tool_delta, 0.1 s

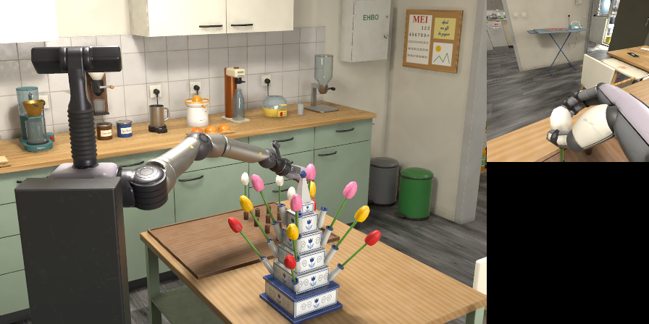R 215 650 1950, 23 69 68, 95 1 -33, 24, tips 13 18 105, 20 54 105, 5 55 106, -8 34 51. Base. Camera 833, 0 28 96, 100 1 0

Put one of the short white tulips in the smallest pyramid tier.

R524505465498500502485t500508498i499498500m500495499r500501499 B500500500
